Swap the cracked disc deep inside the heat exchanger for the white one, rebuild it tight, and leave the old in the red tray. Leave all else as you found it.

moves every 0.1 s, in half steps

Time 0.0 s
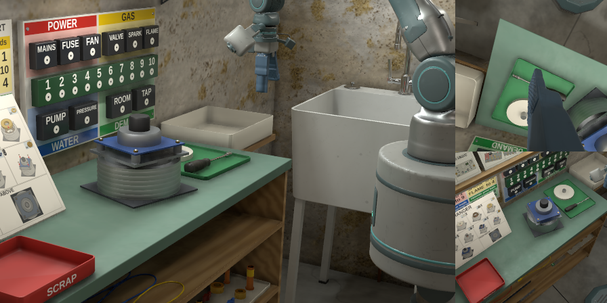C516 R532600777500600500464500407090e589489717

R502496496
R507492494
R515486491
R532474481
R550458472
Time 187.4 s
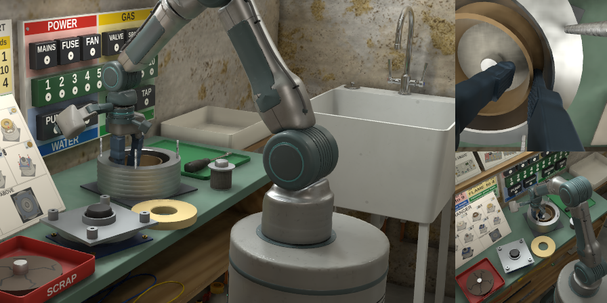C516 R442643703500600500432500427024e503518662

R498440495
R500416496
R502392496
R507384494500498500540
R529400474500494500500
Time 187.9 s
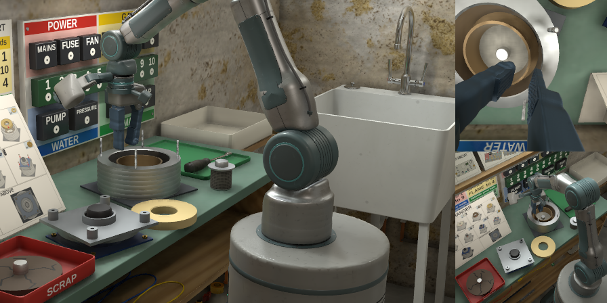C516 R442622702500600500432500427024e512512655

R554428447500488500500
R577468425501482498500
R586498414501480498500
R589522413498480499500
R587534416498480499500
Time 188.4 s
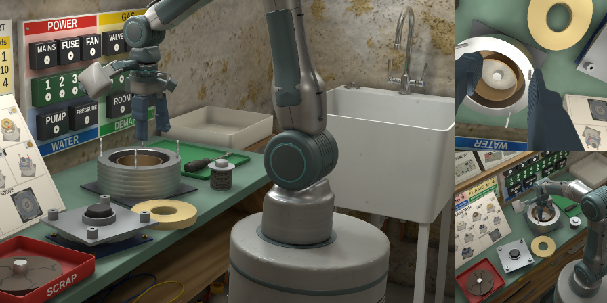C516 R460615685499600501443500418064e531504641

R579558426498482499500
R566578435501484498500
R551588450498488499500
R539584462498492499500
R528564475498496499500
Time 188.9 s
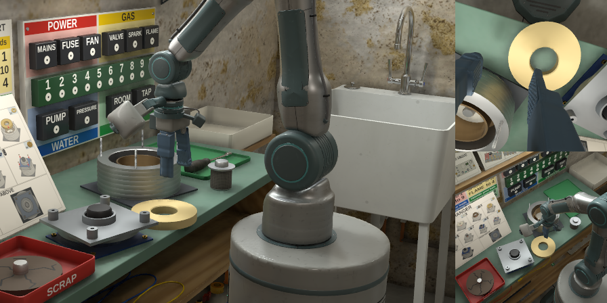C516 R475632671500600500453500411064e536504638

R518540484500496500500
R510516491
hold
hold
hold
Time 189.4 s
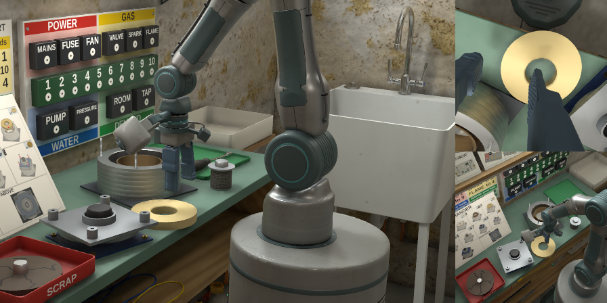C516 R478639668500600500455500410064e534504639

R495508502
R489522504
R489542506
R494554504
R501554503
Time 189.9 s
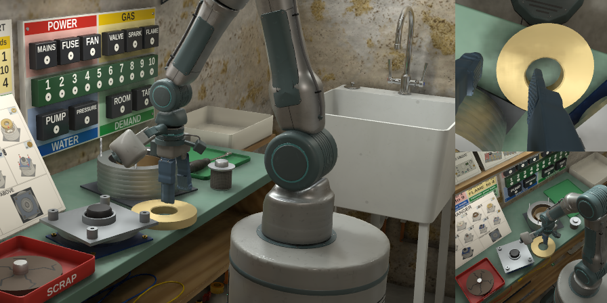C516 R476647669500600500455500411064e525506643

R505544504
R507530505
R506518507
R503508503
hold
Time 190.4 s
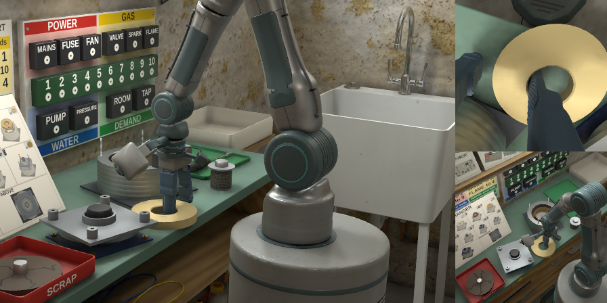C516 R477655670500600500455500410064e519508647

hold
R503498499500500500479
hold
hold
hold
hold
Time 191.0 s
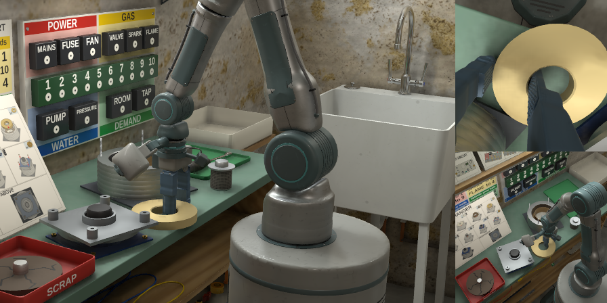C516 R477655670500600500455500410049e519508647

hold
R500498500500500500494
hold
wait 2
R503486499
R503470499
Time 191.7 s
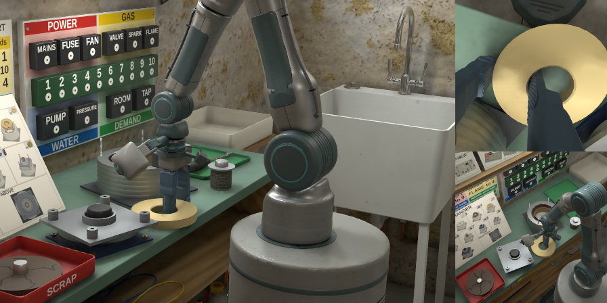C516 R477653670500600500455500410049e519508647

R502444501
R498424504500502500500
R497402507
R497390512500502500500
R491384525500504500500
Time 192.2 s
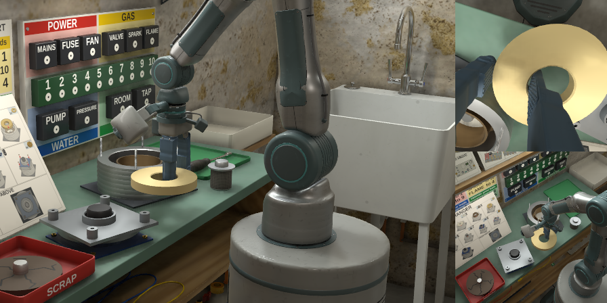C516 R476632672499600500454500411049e535504638

R486388542500508500500
R474410567501512498500
R465436589501516498500
R457464606501518498500
R457478612500518500500
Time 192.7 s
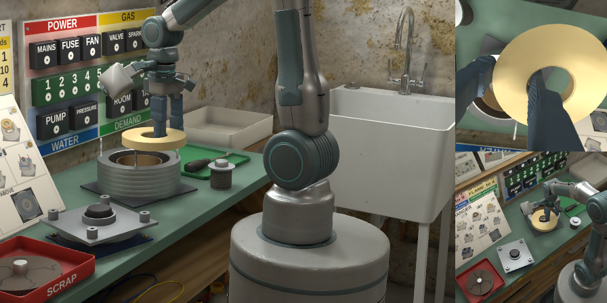C516 R468614693501600499444500417049e535504641

R459484613502518501500
R458488610502518501500
R461500597502516501500
R469518580502514501500
R480540550504510502500
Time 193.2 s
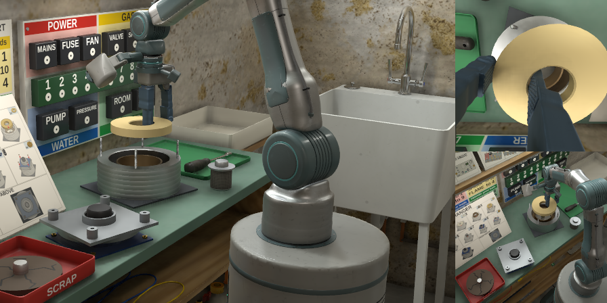C516 R459614715501600499433500426049e521510657

R491558525
R498566504
R501566498
R499554497
R501540498
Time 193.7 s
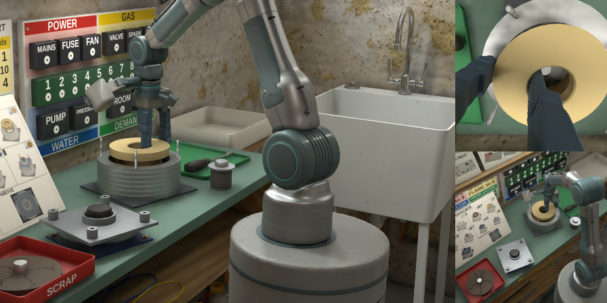C516 R457631719500600500432500427049e515514663

R502526496
R502516496
R502508496
R501502498
hold
hold
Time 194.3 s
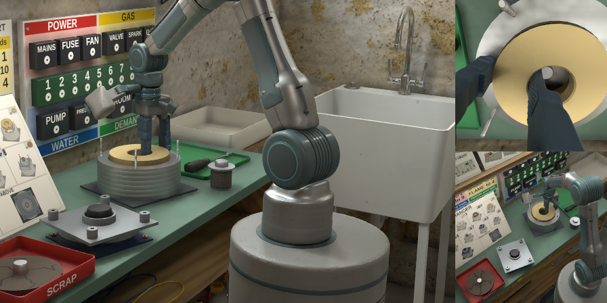C516 R457634719500600500432500427049e513515665

hold
hold
R502496496
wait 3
R501498498
R501500498
R501502498
R502504496
hold
R502504496497500501515
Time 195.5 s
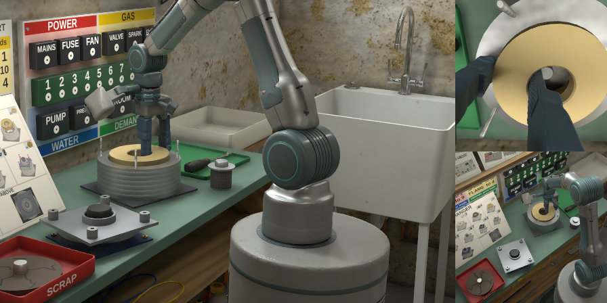C516 R457635719501600501432502427049e513515664

hold
hold
R501500498
R501498498
hold
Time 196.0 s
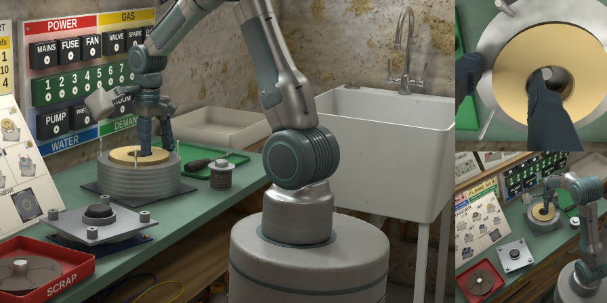C516 R457635718501600500432501427064e512515665

hold
R498490495
R495478491
R495452491
R497430492499500502524
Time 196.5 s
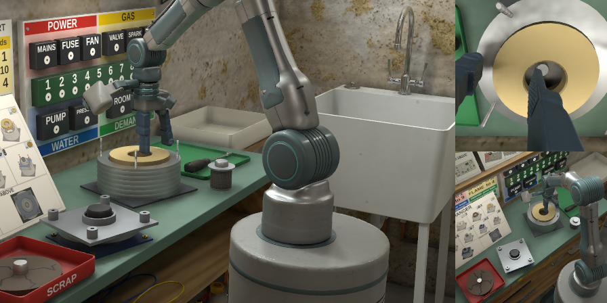C516 R456631718500600500432500427064e514514663

R497404488
R496398474
R488424438499500502500
R482464402
R476496382497500503500
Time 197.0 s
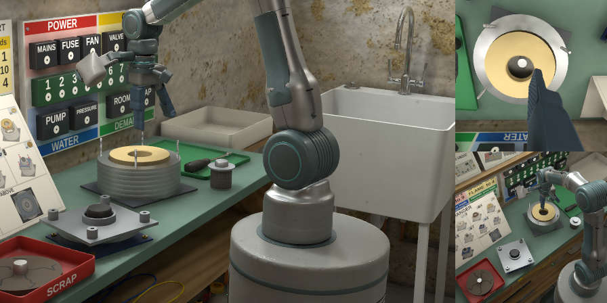C516 R453613704499600500432499427088e522508652

R475506379
R477510380495500502500
R477512378494500504500
R476514378
R476516378496500505500
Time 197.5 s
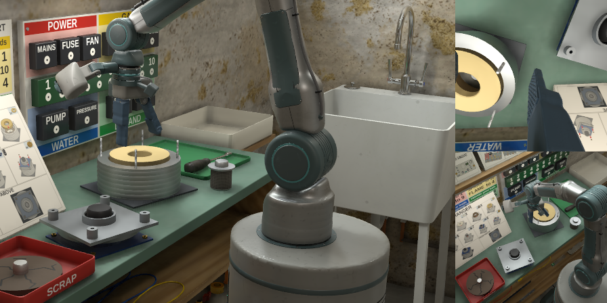C516 R448615677497600497431496427088e525506642

R477520380496500505500
R478524383494498504500
R476528382494500504500
R476530382494500504500
R478532383
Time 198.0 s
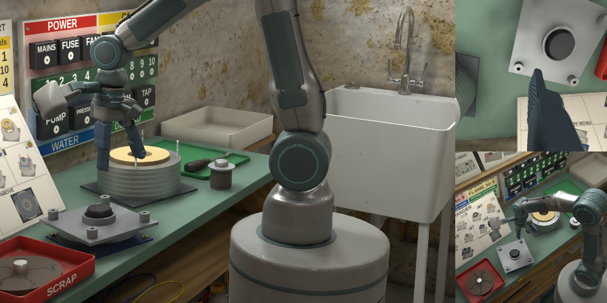C516 R441623645494600494432492427088e523506636

R477530385494500504500
R478528392
R482524407496500505500
R488518433
R494510458497500503500
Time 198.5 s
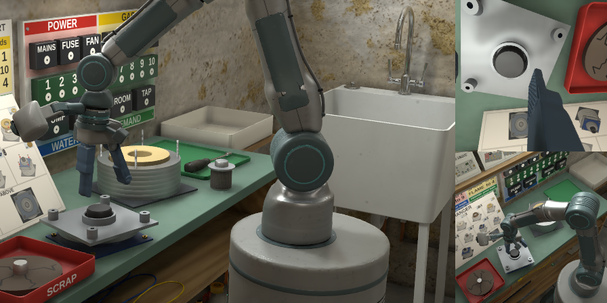C516 R436629622492599493432489428088e518507630

R497504481
hold
hold
hold
hold
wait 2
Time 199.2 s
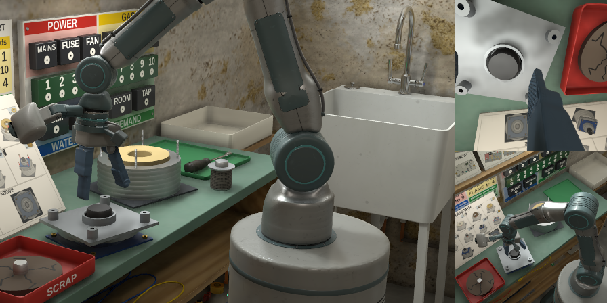C516 R436629621492599491432488428088e517507630

R503498503
hold
hold
hold
R498508504500498500500
R494520508
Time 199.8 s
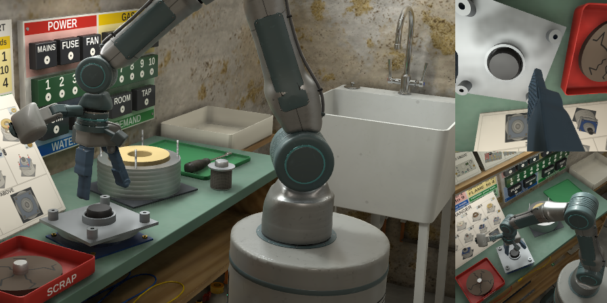C516 R436630621491599491432488427088e516508630

R494542508
R498554505
R503556503
R505544504
R507530505
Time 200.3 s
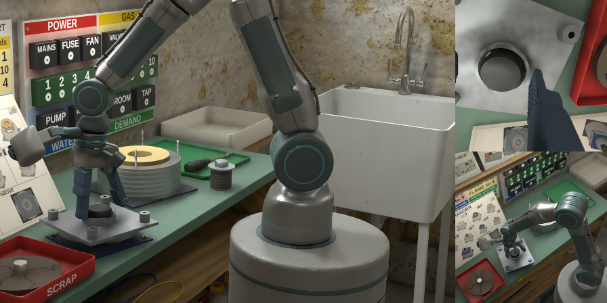C516 R435642623492599491433488427088e508511630

R508518506
R505506504
R505504504500500500472
hold
hold
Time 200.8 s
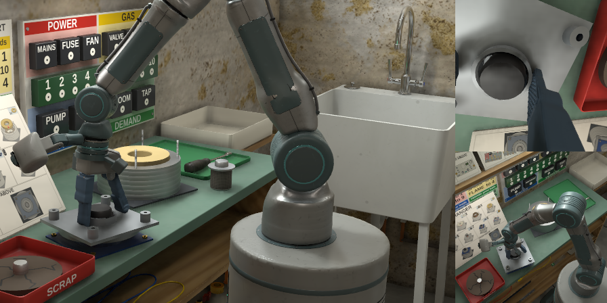C516 R435645623492599491433488427082e506511630

hold
hold
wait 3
R502488501
R502472501
R502444501
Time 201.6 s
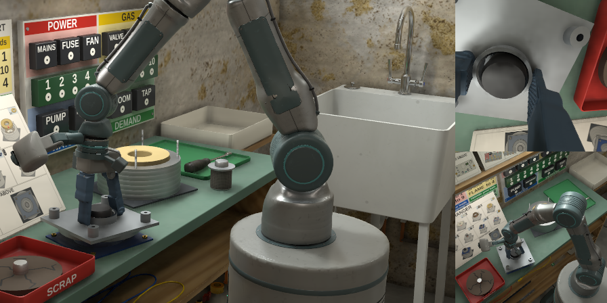C516 R436644623492599491433488427072e507511631

R502424501
R503410508
R504412519
R507422549
R512434577
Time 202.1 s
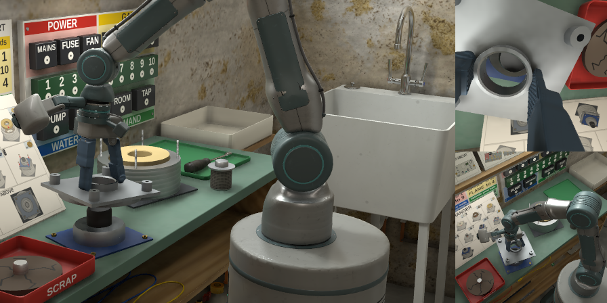C516 R436625627491599491433487427072e520507632

R515442601
R517448610
R518456617
R517460619
R518468622
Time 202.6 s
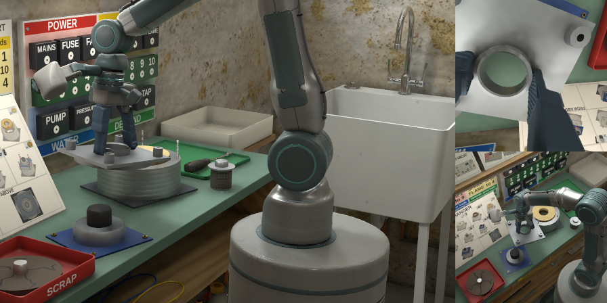C516 R440613654491599490433486427072e526505638

R518474622
R518480622
R518480622
R517482624
R516484623
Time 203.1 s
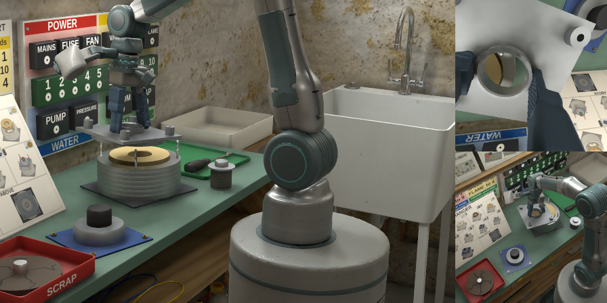C516 R443609685491599490433486427072e524507646

R515492614
R515504601
R510526570
R506544540
R502546514
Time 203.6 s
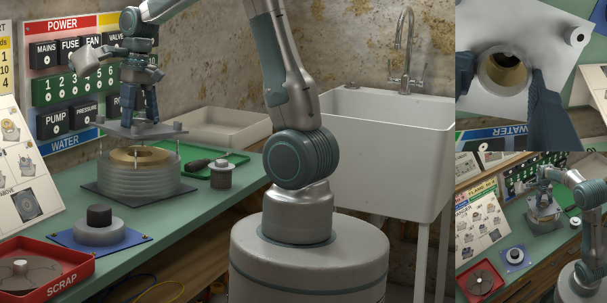C516 R446614706491599490433486427072e518510656

R501536503
R501524498
R502514496
R502504496
hold
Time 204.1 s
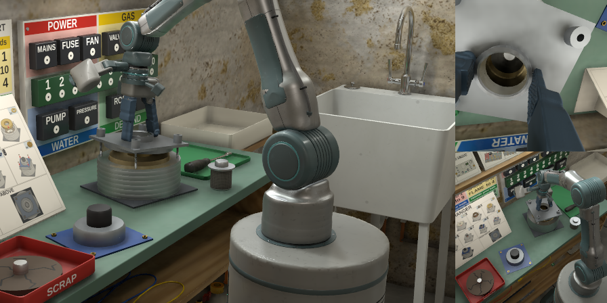C516 R446621707491599490433487427072e516512659

hold
R501492498503500499500
hold
hold
R503504499501500498500
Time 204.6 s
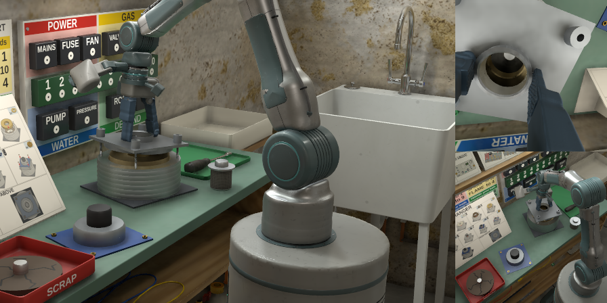C516 R446621707491599491433487427072e516512658

R503516499
R503528499
R501528498503500499500
R501520498
R503512499
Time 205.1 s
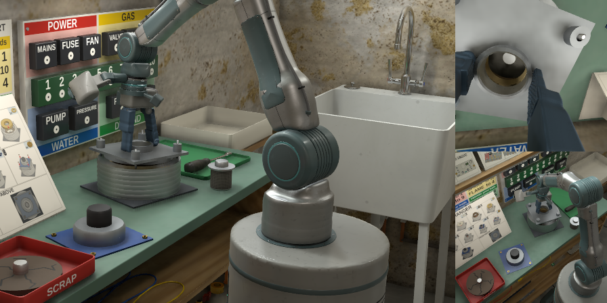C516 R446628707493599493432490427072e513513660

hold
R502506496497500503516
hold
hold
hold
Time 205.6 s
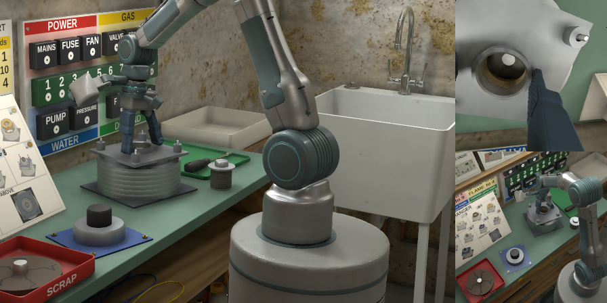C516 R446629707492599492433489427088e513513661

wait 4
R502498496
hold
hold
R498488495
R497474492
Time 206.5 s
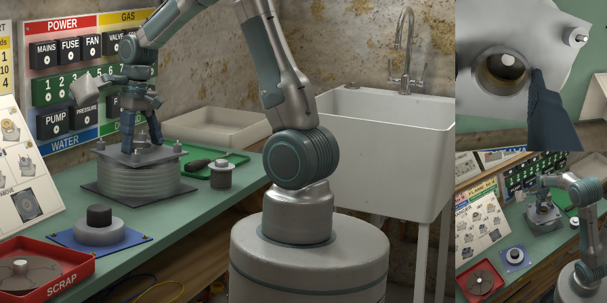C516 R446629706492599491433488427088e513513660

R497444492
R509424495500498500467
R542424503501494498500
R581442514503488497500
R609472520504484495500
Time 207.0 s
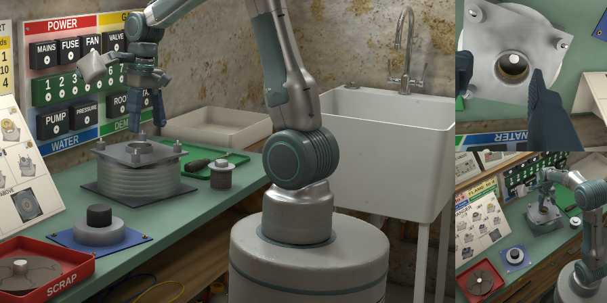C516 R451615706493599492435489425074e522509655

R622494521505484493500
R628510522505484493500
R630512523507482494500
R629514524507482494500
R626518523507484494500
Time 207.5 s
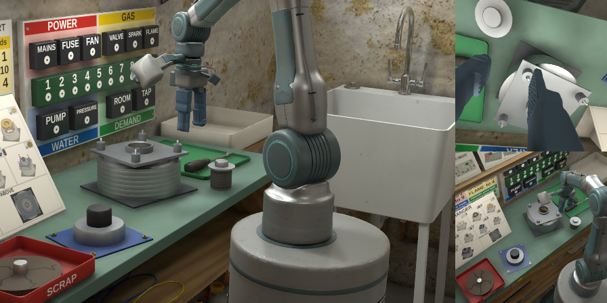C516 R481615712496600496446494416055e535505648

R609530520507486494500
R592542515507488494500
R561542510504492495500
R535532505502494496500
R515516500
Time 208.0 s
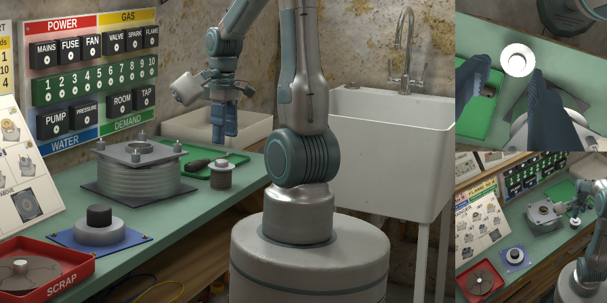C516 R504624717499600499456499410055e539504648

hold
hold
hold
R501498498
R498504499
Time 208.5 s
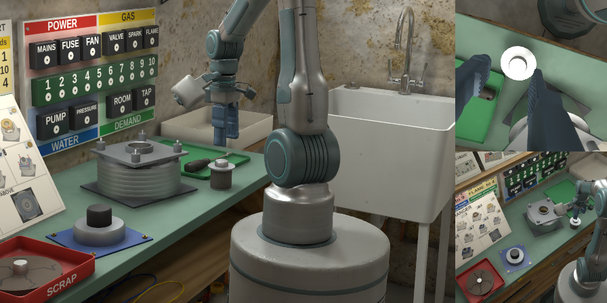C516 R504625717500600500456500410055e539505648

R492514503
R490530502
R492548503
R497556501
R502552501
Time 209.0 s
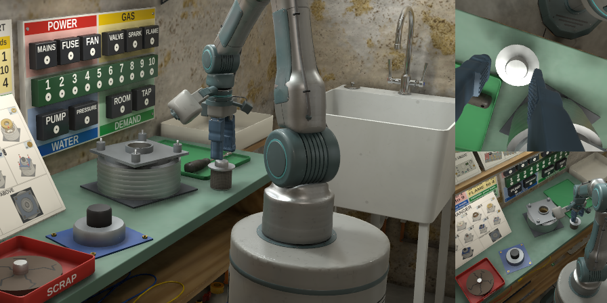C516 R502635718500600499456500410055e535506655

R505536502
R505524504
R505512504
R502504501
R503500499
R501500498502500501460
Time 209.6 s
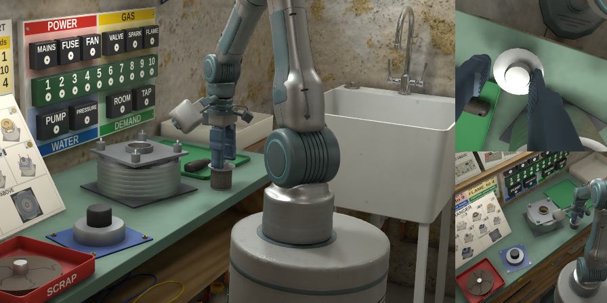C516 R503640719500600500456500410055e533508660

R501500498502500501460
R501500498500500500460
R501500498500500500460
R501500498500500500465
hold
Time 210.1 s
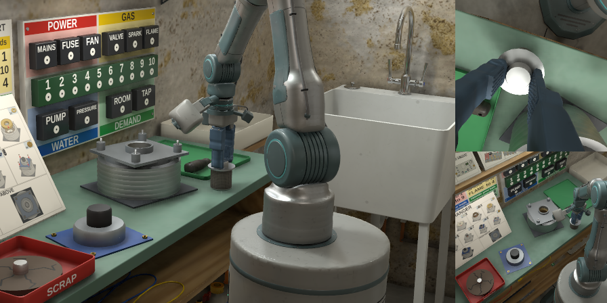C516 R503640719500600500456500410035e533508660

hold
hold
R501488498
R502472496502498501500
R499442487502488501500
R496418474500474500500
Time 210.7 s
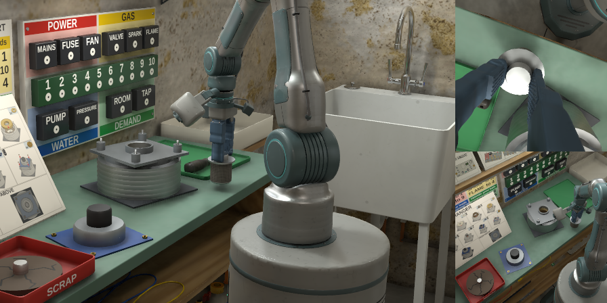C516 R503633718500600500461500408035e535506656

R488398462500456500500
R480390456501444498500
R467386457501438498500
R449392462500434500500
R424416475498428499500
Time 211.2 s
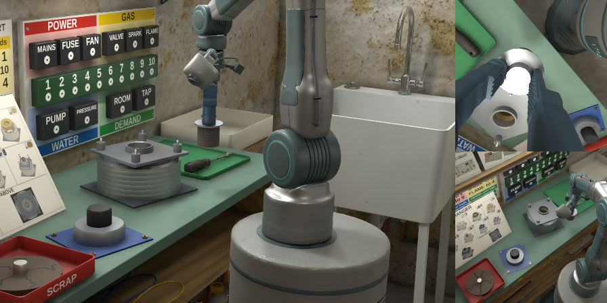C516 R495607708500600501511501401035e543503638

R400442484498426499500
R383468496498430499500
R378484505499436502500
R380492510501444503500
R387496513501450503500
